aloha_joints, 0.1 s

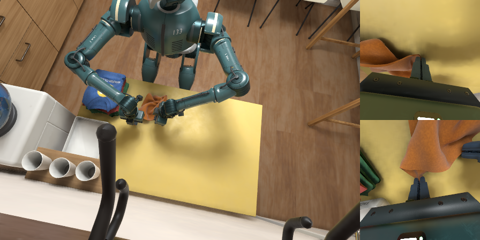R joints 84 26 -92 93 -98 84 -113, 483 -81 777, 6 0 -100, 0 100 0, 3. L joints 104 27 -120 103 108 -44 -26, 436 24 778, 0 -38 -92, 100 0 0, 2. Torso joints 262. Base. Camera 776 159 1796, -33 -1 -94, -19 98 6
[1.816, 0.469, -2.098, 1.795, 1.892, -0.761, -0.446, 0.02, 1.474, 0.460, -1.607, 1.621, -1.715, 1.472, -1.974, 0.03, 0.262, 0.000, 0.000, 0.000]

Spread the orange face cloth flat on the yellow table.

[1.813, 0.465, -2.102, 1.795, 1.891, -0.761, -0.443, 0.02, 1.471, 0.457, -1.609, 1.617, -1.717, 1.469, -1.974, 0.01, 0.262, 0.000, 0.000, 0.000]
